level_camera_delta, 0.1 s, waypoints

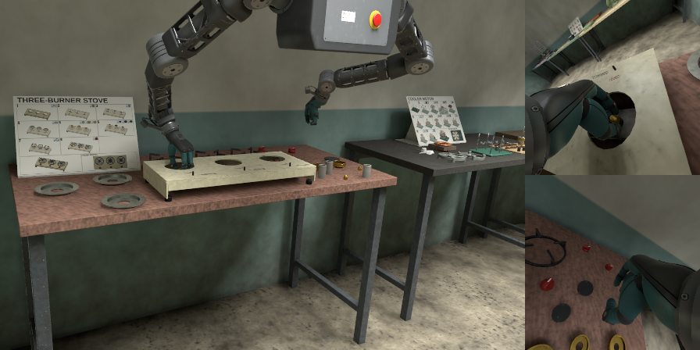R 226 313 1933, 0 100 -1, -25 1 97, 16, tips 17 25 106, 17 69 107, 6 43 75, -10 41 66. L -265 434 1522, -1 100 0, -84 -1 54, 18, tips 15 -31 124, 24 -64 126, 6 -63 126, -10 -41 62. Base. Camera 490, 2 27 96, 100 -6 0

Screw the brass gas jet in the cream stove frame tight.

R499501499499500501501t500500500i500500500m500500500r500500501 L500502498501435500499t500500500i500500500m500500500r500500502 B500500500
